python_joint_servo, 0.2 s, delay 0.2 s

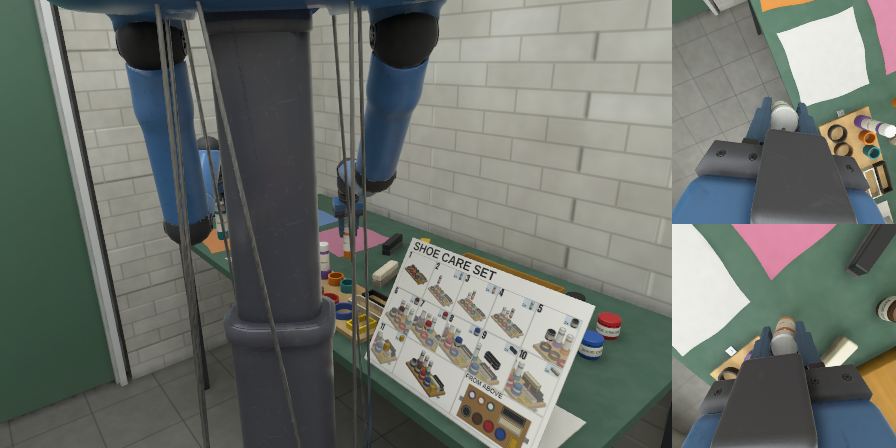R joints -10 31 53 0 -69 0, 660 -114 125, 26 4 -97, 17 -99 0, 33. L joints 5 6 108 0 -88 0, 556 259 239, 44 4 -90, 9 -100 0, 35. Torso joints 837. Base. Camera -823 -110 680, 94 2 -33, 1 -100 -3
right.servo_j([-0.174, 0.541, 0.933, -0.002, -1.212, 0.002])
right.gripper.move(0.033)
left.servo_j([0.088, 0.103, 1.887, -0.005, -1.531, 0.004])
left.gripper.move(0.035)
torso.move(0.837)
base.move(0.000, 0.000, 0.000)

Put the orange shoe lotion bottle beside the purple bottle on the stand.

right.servo_j([-0.181, 0.453, 1.185, -0.004, -1.376, 0.010])
right.gripper.move(0.000)
left.servo_j([0.088, 0.101, 1.891, -0.005, -1.533, 0.004])
left.gripper.move(0.000)
